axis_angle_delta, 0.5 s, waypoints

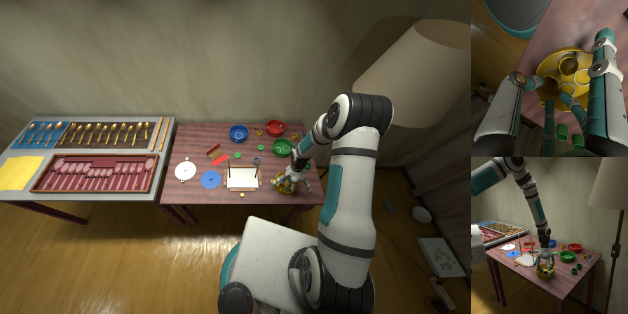R 491 41 68, -9 -13 -99, 100 2 -9, 37, tips 0 -27 147, 101 -33 139, 15 21 148, -15 20 147, -93 -30 143. Base. Camera 9 211 968, 51 17 -84, 32 -95 0

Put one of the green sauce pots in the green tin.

position: 14.4 -6.6 1.6; rotation: 0.97 -0.15 -0.16 12.5; gripper: 3.9; thumb: 0.0 0.0 -0.1; index: 1.2 -0.4 -1.0; middle: 0.1 0.0 -0.1; ring: -0.1 0.2 0.0; little: -1.8 -0.6 -1.3
